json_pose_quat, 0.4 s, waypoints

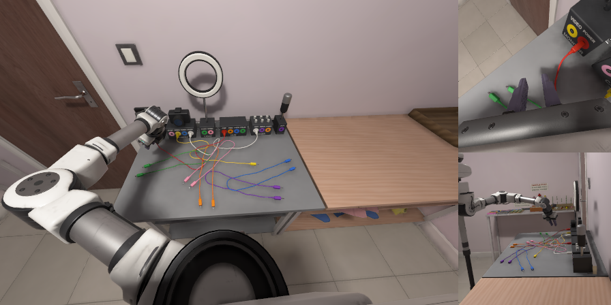R 811 326 890, 24 47 -85, 89 -46 0, 26. Base. Camera 249 -7 1414, 67 -6 -74, -9 -100 0
{"arm": {"position": [0.811, 0.326, 0.890], "rotation": [0.145, -0.821, -0.500, -0.236], "gripper": 0.026}, "base": [0.000, 0.000, 0.000]}

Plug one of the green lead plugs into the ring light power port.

{"arm": {"position": [0.775, 0.323, 0.875], "rotation": [0.196, -0.683, -0.676, -0.196]}}
